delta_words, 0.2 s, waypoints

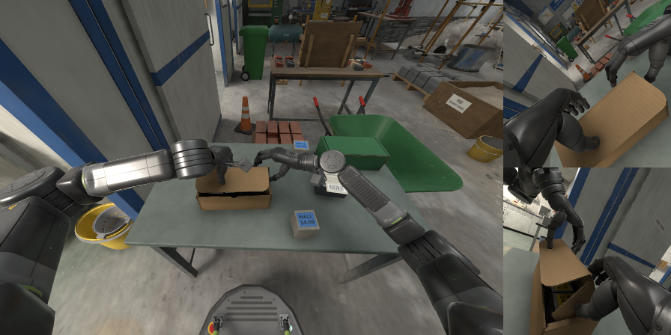R 44 447 397, -59 80 7, -69 -55 46, 58, tips 15 10 124, 21 84 125, 4 82 125, -12 77 122, -28 79 109. L -84 412 363, 2 99 13, -14 13 -98, 57, tips 14 -11 125, 21 -83 126, 4 -83 125, -13 -83 122, -27 -85 109. Base. Head 0 45. Camera 600, 0 73 68, 100 0 0

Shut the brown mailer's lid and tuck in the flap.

R right 0 tipaway 0 close 1t501499500i500496500m500501500r500500500l500500500 L down 22 away 13 tipaway 2 close 1t501500500i500500500m500500500r500500500l500500500 B500500500
